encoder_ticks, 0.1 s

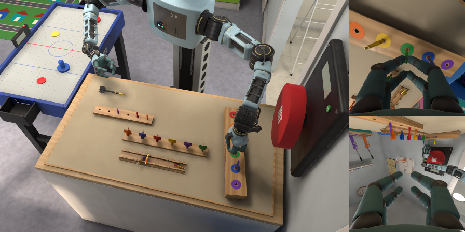R joints 42 74 -72 112 14 39 -42, 453 -124 160, 34 94 8, -94 34 0, 15, tips 19 -16 131, 19 16 131, -19 16 131, -19 -16 131. L joints 111 76 -116 67 98 -87 -140, 457 569 122, 1 -2 -100, 64 77 -1, 0, tips 19 7 131, 19 -9 131, -19 -5 130, -19 5 130. Torso joints 644. Base. Camera 1066 700 1142, -48 -34 -81, -58 82 0
2526,2885,1232,3317,2213,2491,1568,15,19,-16,131,19,16,131,-19,16,131,-19,-16,131,3313,2913,733,2816,3162,1057,460,0,19,7,131,19,-9,131,-19,-5,130,-19,5,130,644,0,0,2048

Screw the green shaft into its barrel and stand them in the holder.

2527,2885,1231,3317,2212,2490,1569,16,19,-16,131,19,16,131,-19,17,131,-19,-16,130,3324,2930,724,2851,3155,1051,135,0,19,-6,125,19,14,118,-19,15,118,-19,-13,118,644,0,0,2048
